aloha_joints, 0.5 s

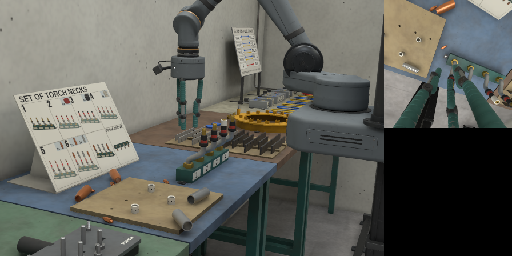R joints 38 -51 24 115 -14 49 115, 504 -29 174, 0 -1 -100, 91 -42 0, 36. Torso joints 888. Base. Camera -125 1324 475, 40 -89 -21, -91 -42 3
[0.663, -0.883, 0.419, 1.999, -0.239, 0.850, 2.014, 0.28, 0.888, 0.000, 0.000, 0.000]

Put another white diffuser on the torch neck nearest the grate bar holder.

[0.499, -0.924, 0.651, 1.921, -0.184, 0.658, 2.130, 0.28, 0.888, 0.000, 0.000, 0.000]
